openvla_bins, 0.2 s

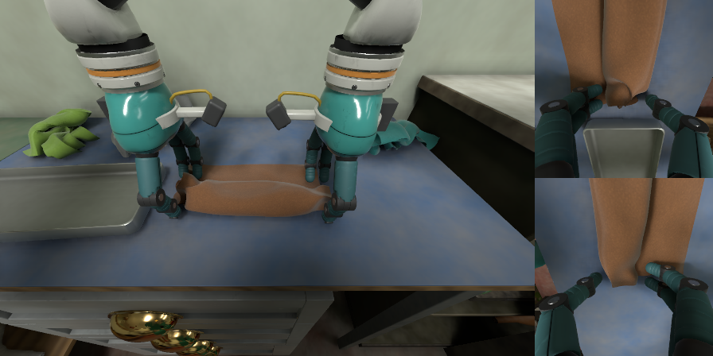R 82 19 278, 0 73 68, -1 -68 73, 60, tips 0 -39 145, 12 38 147, -12 38 147. L -127 14 284, 0 72 69, 0 69 -72, 60, tips 0 39 145, 12 -38 147, -12 -38 146. Base. Head 0 43. Camera 1049, 0 -73 -68

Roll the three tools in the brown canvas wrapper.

128 123 124 128 128 128 122 128 128 128 128 128 128 128 128 128 128 125 123 128 128 128 122 128 128 128 128 128 128 128 128 128 128 128 128 128 128
